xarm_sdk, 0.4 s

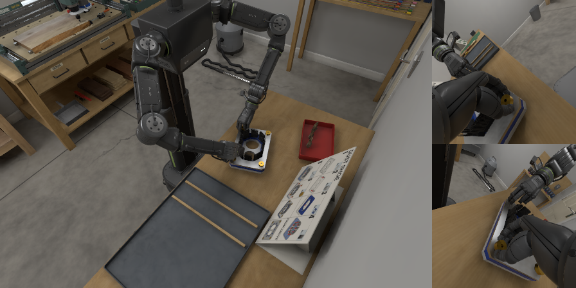R 438 -166 904, 0 0 -100, -19 98 0, 17, tips 12 23 105, 20 52 106, 6 54 106, -8 34 52, -17 33 47. L 373 15 901, 1 1 -100, 2 100 1, 17, tips 14 -25 105, 20 -54 105, 5 -54 105, -8 -34 52, -17 -33 47. Base. Camera 830 -752 1873, -40 48 -78, 80 59 -5
right.set_servo_cartesian([437.7, -166.0, 903.6, -179.9, -0.2, -169.0])
right.set_gripper_position(182)
right.move_thumb(12.2, 23.1, 104.6)
right.move_index(19.8, 52.2, 105.6)
right.move_middle(5.6, 53.7, 106.0)
right.move_ring(-8.4, 33.7, 52.0)
right.move_little(-17.4, 32.9, 47.3)
left.set_servo_cartesian([372.6, 14.8, 901.3, 179.5, 0.4, 178.6])
left.set_gripper_position(176)
left.move_thumb(14.3, -24.8, 104.5)
left.move_index(20.1, -54.0, 104.7)
left.move_middle(5.5, -54.3, 105.3)
left.move_ring(-7.9, -33.9, 52.3)
left.move_little(-17.1, -32.6, 47.3)
base.move(0.0, 0.0, 0.0)

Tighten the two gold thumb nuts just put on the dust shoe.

right.set_servo_cartesian([437.4, -164.4, 903.8, -180.1, 0.0, -182.1])
right.set_gripper_position(21)
right.move_thumb(14.9, 38.2, 100.5)
right.move_index(18.9, 46.1, 103.6)
right.move_middle(4.7, 45.7, 102.0)
right.move_ring(-8.3, 33.7, 49.2)
right.move_little(-17.4, 32.9, 45.3)
left.set_servo_cartesian([374.6, 17.9, 902.0, 179.8, 0.0, 165.1])
left.set_gripper_position(16)
left.move_thumb(12.7, -41.4, 99.3)
left.move_index(19.1, -47.0, 102.7)
left.move_middle(4.5, -45.3, 102.3)
left.move_ring(-8.0, -33.8, 49.0)
left.move_little(-17.1, -32.6, 45.3)
base.move(-0.1, -0.1, 0.0)
